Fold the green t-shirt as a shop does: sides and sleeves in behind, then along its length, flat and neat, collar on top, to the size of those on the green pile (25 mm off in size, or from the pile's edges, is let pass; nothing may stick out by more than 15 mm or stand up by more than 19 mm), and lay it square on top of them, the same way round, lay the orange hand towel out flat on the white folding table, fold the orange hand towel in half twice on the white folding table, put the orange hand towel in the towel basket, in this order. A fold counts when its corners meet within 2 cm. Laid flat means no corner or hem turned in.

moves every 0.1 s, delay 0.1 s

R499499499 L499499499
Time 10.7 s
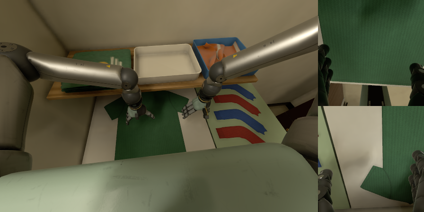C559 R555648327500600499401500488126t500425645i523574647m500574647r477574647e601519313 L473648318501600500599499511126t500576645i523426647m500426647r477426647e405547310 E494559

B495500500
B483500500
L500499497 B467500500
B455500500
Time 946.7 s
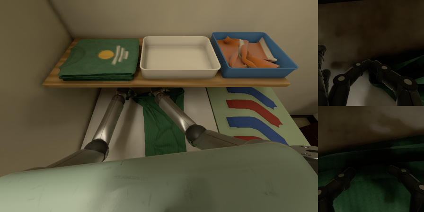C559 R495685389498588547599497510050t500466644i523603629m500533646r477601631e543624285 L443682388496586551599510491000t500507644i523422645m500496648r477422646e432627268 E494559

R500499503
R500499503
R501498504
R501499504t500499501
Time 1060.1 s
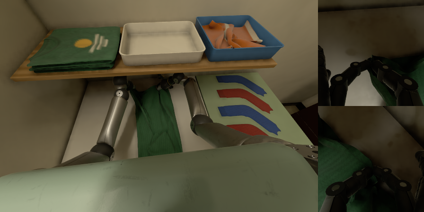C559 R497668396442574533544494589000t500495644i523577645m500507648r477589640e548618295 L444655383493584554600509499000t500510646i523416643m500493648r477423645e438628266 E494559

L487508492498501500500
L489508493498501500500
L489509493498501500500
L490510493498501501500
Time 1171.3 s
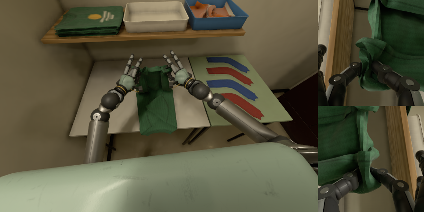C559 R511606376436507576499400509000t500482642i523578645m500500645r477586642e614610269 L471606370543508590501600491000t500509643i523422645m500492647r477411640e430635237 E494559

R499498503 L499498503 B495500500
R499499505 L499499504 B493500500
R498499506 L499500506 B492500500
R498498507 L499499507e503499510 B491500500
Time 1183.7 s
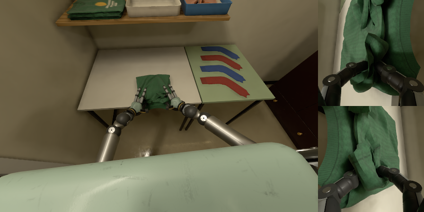C559 R512665365441543569494413549020t500480645i523603629m500518647r477603629e605620260 L473665360540544580506586450004t500513643i523400632m500491643r477401632e435635225 E494559

R501499495 L500500494t500498500i500506505m500500501r500506505
R501499493 L501499493t500500501i500506505m500498502r500507505
R500499492 L500499493m500498502r500504503
R500500492499499499500 L500500492t500501501i500501500m500498501r500501500
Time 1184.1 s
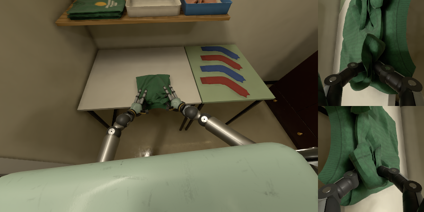C559 R512665363441543569494413549020t500480645i523603629m500518647r477603629e606619259 L474665358540544580506586450004t500512643i523407637m500490644r477408638e436635223 E494559

R501500492 L500500492i500497497m500498501r500498498
R501500492500500500500 L501500492i500495496r500496497
R501500491 L501500491i500498498
R501500491 L501501491t500504501i500491493m500496501r500490492
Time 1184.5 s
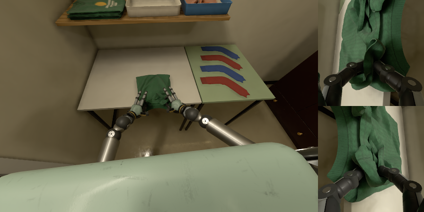C559 R513665359441544568494414550020t500480645i523603629m500518647r477603629e607619257 L474665354540544580506586450006t500513644i523405635m500489645r477407636e436635220 E494559

R501501491 L500501491t500506501m500495501
R500501493 L500501493
hold
hold
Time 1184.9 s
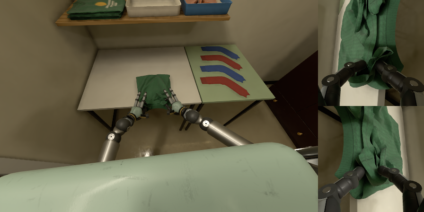C559 R513666357441544568494414550020t500480645i523603629m500518647r477603629e608619255 L474666351540544580506586450015t500517645i523398629m500484646r477398630e436635217 E494559

hold
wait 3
R500500495 L500500495
R501500490 L500501490
R501500488 L500502488
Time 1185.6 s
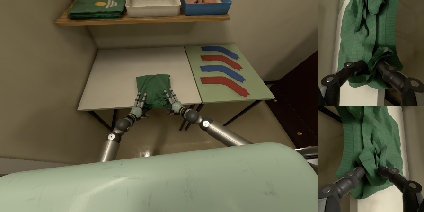C559 R513666355441544568494414550020t500480645i523603629m500518647r477603629e609618253 L475666350540544580506586450017t500518645i523397629m500484646r477398629e436634215 E494559

R501500488 L500501488
R501500488 L500500487
R502500488 L500499487
R503498488 L500499487
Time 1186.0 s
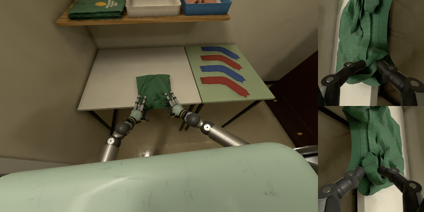C559 R514666351441544568494414550020t500480645i523603629m500518647r477603629e611617250 L475667345540544580506586450017t500518645i523397629m500484646r477398629e435633210 E494559

R503497488500501500500 L500498487
R504496489499501500500 L499496487499500500500
R504494489 L498494488
R505493491499500500500 L498493489499500500500
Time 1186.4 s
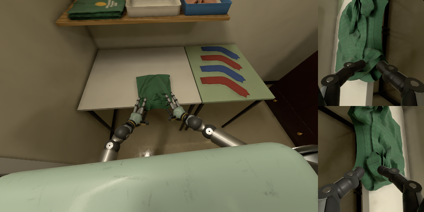C559 R515666346441544568494414551020t500480645i523603629m500518647r477603629e612616248 L475666341540544580506586449017t500518645i523397629m500484646r477398629e435632206 E494559

R504492491 L498492490499500500500
R504492492499500499500 L497492491499500500500
R504492494 L497492491499500499500
R503495496499500500500
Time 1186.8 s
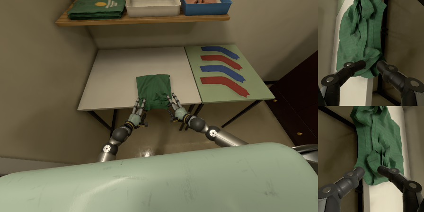C559 R517662343442545567494415552020t500480645i523603629m500518647r477603629e616613246 L474663336540546579506585448017t500518645i523397629m500484646r477398629e434631203 E494559

L499498498
hold
hold
R500498501t500499500m500501500 L497498501499500500500t500502500m500498500
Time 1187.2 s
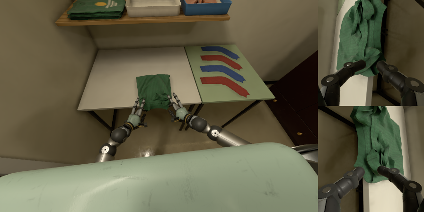C559 R518661342442546567494415553020t500480645i523603629m500518647r477603629e617612245 L473662335541546579507585448017t500518645i523397629m500484646r477398629e434630202 E494559

R501496504499500500500t500496500m500504500 L496496503498500500500t500505500m500494500
R502495505498500500500t500492500m500508500 L495494505498500500500t500509500m500491500
R502494505498500499500t500489500m500511500 L495494506498500500500t500511500m500489500
R502494506498500499500t500488500m500512500 L495494506498500500500t500512500m500488500
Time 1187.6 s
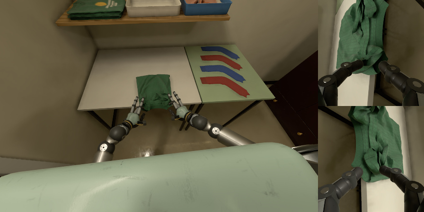C559 R519660344442547566494416554029t500476645i523603629m500523647r477603629e618611247 L472661337540548578507583445028t500524645i523397629m500478646r477398629e432631204 E494559

R503493506498500500500t500488500m500511500 L495493506498500500500t500512500m500488500
R503493506497499500500 L494493506498500500500t500509500
R503493507497500500500 L494494506497500500500
R502493507497500500500 L494493507497500499500
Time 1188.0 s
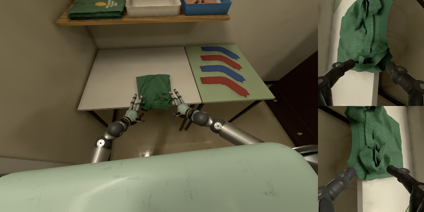C559 R520657347442550564493419558053t500464645i523603629m500535647r477603629e619609251 L469658340540551576507581442053t500536645i523397629m500465646r477398629e429632209 E494559

R502493507498500499500 L494493507497501499500
R502493507498500499500 L494493507497501500500
R502494506497500500500 L494494506498500500500
R503494506 L495494505498500500500
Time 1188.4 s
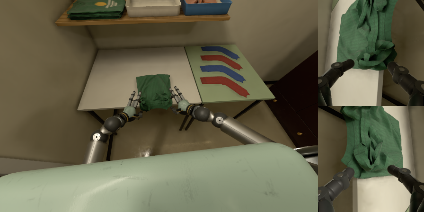C559 R521655350442553562493421561055t500463645i523603629m500535647r477603629e620608254 L468655343541553574507579439055t500537645i523397629m500465646r477398629e427633214 E494559

R503494505498500500500 L495494505498500500500
R502494505498499499500 L496495505498500500500
R501495504498499499500 L496495504498500499500
R500497502499500500500 L497497502
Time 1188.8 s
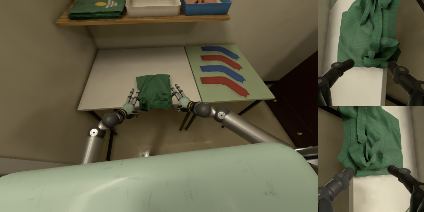C559 R523653353442555560492423563055t500463645i523603629m500535647r477603629e621607257 L466653346541555572507577437055t500537645i523397629m500465646r477398629e425634219 E494559

R500499500
hold
hold
R498500502497502499500t500504500m500496500 L500500503497498500500t500496500m500503500
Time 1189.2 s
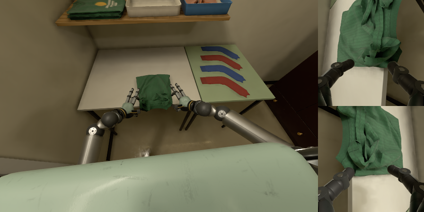C559 R523653353442555560492423564055t500463645i523603629m500535647r477603629e621607258 L465653346542556572508577436055t500537645i523397629m500465646r477398629e424634220 E494559

R496500505495504499500t500506500m500495500 L500500506495496500500t500495500m500505500
R495500506494505499500m500495500 L500500508494495500500t500495500
R496501506493505498500t500506500m500495500 L500500509493494500500t500495500m500505500
R496500507492506498500t500503499m500498499 L500500509492494500500t500495500m500505500
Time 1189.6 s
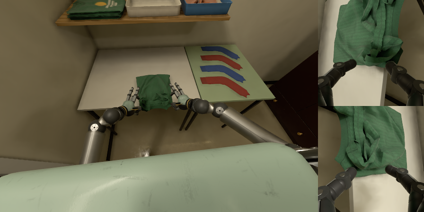C559 R522654355447561559495428570046t500467646i523603629m500531647r477603629e618608261 L465653349538561570512571431047t500533645i523397629m500469646r477398629e425634224 E494559

R496500507492506498500t500510498i500498502m500486497r500498502 L500501509492494500500t500495500
R495500508492507498500t500502500i500500501m500498500r500500501 L500501510492493500500t500496499m500505499
R495500509491507498500t500505499m500494499 L500500510491493501500t500488497i500503502m500517496r500504504
R495500509491507498500t500499500m500503501 L500500511491493501500t500499499i500500499m500501500r500499500
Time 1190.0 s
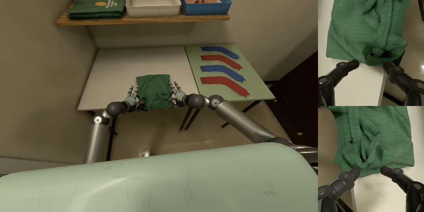C559 R520655360455570555501439579033t500473645i523603629m500524646r477602629e611612271 L465654354530571564520561423033t500527644i523398630m500476645r477398630e431635236 E494559

R495500509491507498500 L500500511491493500500t500501500i500499499
R495501508491507497500i500501499r500501499 L500501510491493500500t500504501
R495500508492506497500i500502498 L500501510492494500500m500496501
R495500507493505498500 L499500509492494500500
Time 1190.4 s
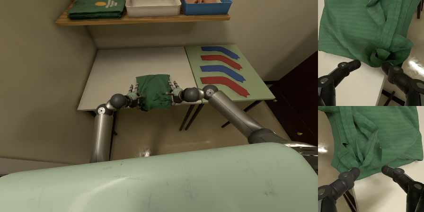C559 R518655364463579549508450586035t500472645i523601631m500525646r477601631e603613280 L465655359524579557528551418035t500527644i523397629m500475646r477398630e439634246 E494559

R495501506493505498500r500502498 L499500508493494500500
R496501506493506498500 L500500508493495500500
R497500506494505499500 L500500507494495500500
R497499503496503499500 L500499504496497500500
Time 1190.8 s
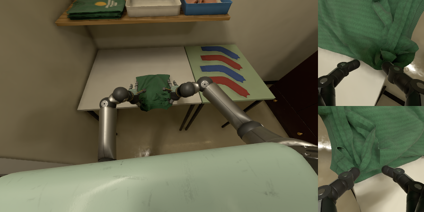C559 R517656366468584544514458590035t500472645i523601631m500525646r477601631e595614287 L465656362520584550535542416035t500527645i523397629m500474646r477399630e446632254 E494559

hold
hold
hold
R498499498499500501500 L503500499500499499500t500499500m500501500
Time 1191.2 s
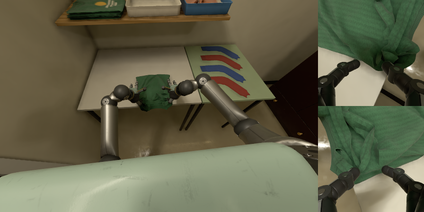C559 R516656367469585543514459590035t500472645i523601631m500525646r477601631e594613289 L465656362520585549536540416035t500527645i523397629m500474646r477399630e447632255 E494559

R495500498497501503500 L507500500499498498500t500498500m500503500r500499499
R494500497497501504500 L509500500498498498500t500490498i500504503m500515496r500501501
R494501497497501504500 L508500500498497498500t500498500i500501500m500502500r500499499
R493502496496501504500e497499503 L508502500498497497500t500493498i500502502m500510497r500500499
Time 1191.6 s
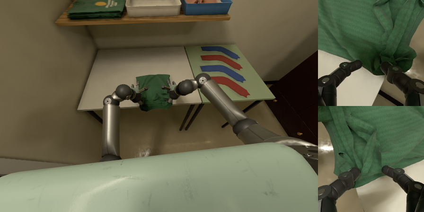C559 R515656366466585540517463591035t500472645i523601631m500525646r477601631e593614289 L468656363521585548539538416024t500523644i523399630m500481645r477399631e448632255 E494559

R493502496496502504500 L508503500498497497500t500502501i500498498m500494502r500498498
R495503497496502504500 L507503500497497497500r500497497
R496504497496502504500 L505504499497497497500i500499499m500494502r500496496
R496505498496502504500 L504505499498497497500
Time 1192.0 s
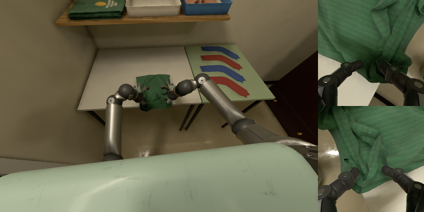C559 R512658365461585536522471593035t500472645i523601631m500525646r477601631e592614289 L472658363522586545545532417028t500523645i523398629m500478646r477400632e451631256 E494559

R497506498496502504500 L502506499498497498500r500496496
R498507498497501503500 L500508499498497498500r500496496
R499509498498501502500 L499509499r500496496
R499511499499502502500 L499511499499499499500t500501500
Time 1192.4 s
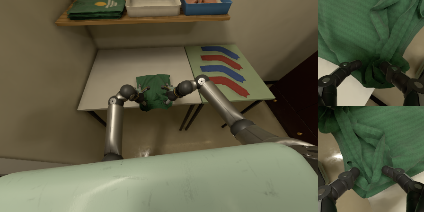C559 R511662364458585532525477594035t500472645i523601631m500525646r477601631e591615288 L473662363523587544549528418029t500524645i523397629m500478646r477401632e450631256 E494559

R499512499499502502500 L500511499499499499500
R500513498499501501500 L500511499
R500513498499501500500 L499510499500499500500
R499508499 L499506499
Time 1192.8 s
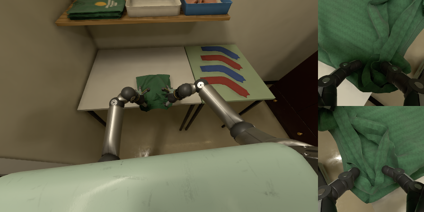C559 R511667364457585532528479594036t500472645i523601631m500526646r477601631e591617286 L472667363523587543550527418029t500525645i523397629m500478646r477401632e446632255 E494559

L500502499
hold
hold
R500499499t500500501
hold
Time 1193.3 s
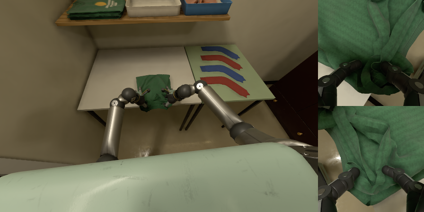C559 R511669364458585532528479594036t500472645i523601631m500526646r477601631e590617286 L473668363523587543551527418029t500524645i523397629m500478646r477401632e445632255 E494559

Rt500501500i500502498m500499500r500502498 Lt500499500m500502500r500497497
Rt500505500m500496500 Lt500496500m500505500
hold
R500500499t500505500m500496500 L499499500500499499500t500496500m500505500
R500500499500500501500t500505500m500496500 L499500500t500496500m500505500
Rt500505500m500496500 L500500499t500496500m500505500
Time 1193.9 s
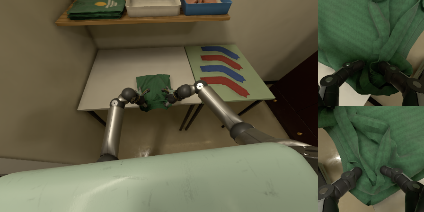C559 R511669364457585532528479594028t500477645i523600631m500522646r477600631e591617286 L473668363523587543552526418021t500521645i523397629m500482647r477401633e445632255 E494559

R499500500t500505500m500495500 Lt500496500m500505500
Rt500505500m500495500 Lt500496500m500505500
R499500499t500505500m500495500 L499500499499500500500t500496500m500505500
R500500499t500505500m500495500 Lt500496500m500505500
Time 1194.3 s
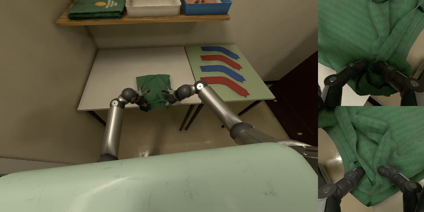C559 R511669364457584532528480594018t500482645i523600631m500517647r477600631e591618285 L473668363523588542552526418010t500516645i523397629m500488647r477401633e445632255 E494559

Rt500505500m500495500 Lt500496500m500505500
R500500499t500506500m500494500 Lt500495500m500506500
Rt500506500m500494500 Lm500506500
Rt500506499m500493499 Lt500495500m500506499
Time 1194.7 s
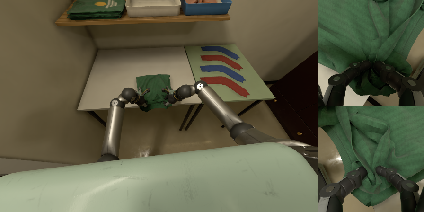C559 R511669364457584532528479594011t500486646i523600631m500515648r477600631e591618285 L473668363523588542552526418003t500513645i523397629m500493647r477401633e445632255 E494559

R499501499t500507499m500492499 Lt500495500m500507499
Rt500507499m500491498 L500500500t500494500
R500500499t500508497i500502498m500487495r500502498 Lt500494500
Rt500520489i500499501m500469482r500499500 Lt500490496i500501501m500516493r500497497
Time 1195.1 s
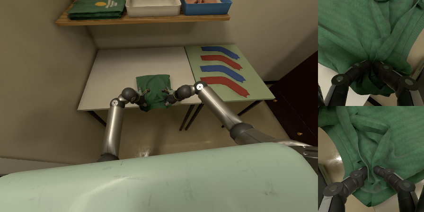C559 R511669364457584532528479594002t500490646i523600631m500510648r477600631e591618285 L473668363523588542552526418000t500511646i523397629m500494649r477401633e445632255 E494559

Rt500530481i500496503m500456467r500496503 L499500499t500477488i500505505m500534478r500499499
Rt500532478i500494505m500454463r500494505 Lt500467478i500506505m500547460r500502502
Ri500493506r500495504 Lt500466477i500506505m500550457r500504503
Ri500494505m500455464r500497502 Li500506505r500505504
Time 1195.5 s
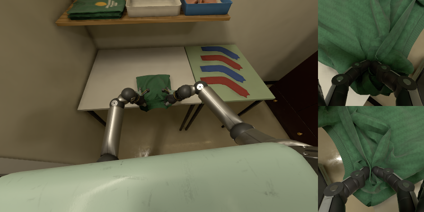C559 R511670364457584532528479594000t500492645i523596635m500509646r477593637e591618285 L473669363523588542552526418000t500506644i523402633m500495648r477404635e445632255 E494559

Ri500494504r500497502 Lt500471480i500506505m500548458r500505504
Rt500531479 Li500507505r500506504
R499500499r500497502 Lr500504502
Rr500497502 Lr500502502
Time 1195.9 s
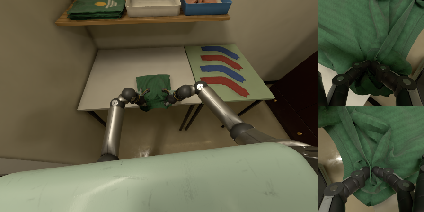C559 R511670364457584532528479594000t500492645i523586642m500509646r477590639e591618285 L473668363523588542552526418000t500506644i523409639m500495648r477410639e445632255 E494559

Ri500503498 Li500504502r500504502
Li500505503r500506503
Li500505503r500505503
Li500505503r500505502
Lr500504502
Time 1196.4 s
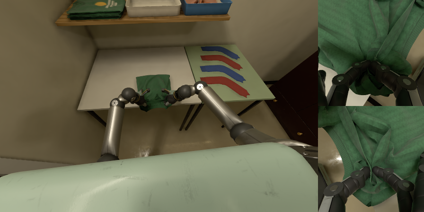C559 R511670364457584532528479594000t500492644i523585642m500509646r477587641e591618285 L473668363523588542552526418000t500506644i523415642m500495648r477416642e445632255 E494559

Li500502501
R500498499502499499500 L499497499502501501500r500504502
R500495498505498498500 L499494498504503502500i500501500r500503501
R500493498507497498500 L499492497506505503500
